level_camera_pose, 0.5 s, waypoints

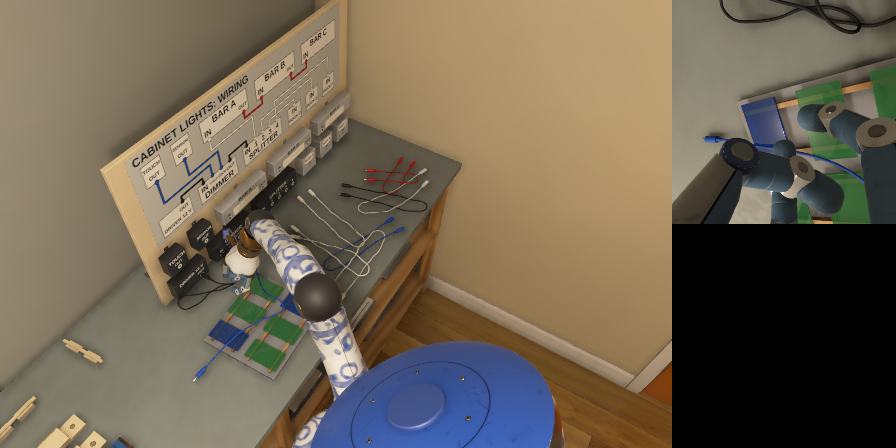R -294 1220 840, -42 91 -7, 89 42 16, 29, tips 0 28 102, 17 10 146, -17 10 147. Base. Camera 1360, 0 76 65, 100 0 0
R426805460458591493589542516029t500500500i500500500m500500500 B500500500

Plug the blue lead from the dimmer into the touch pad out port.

R418810433466585459558553562029
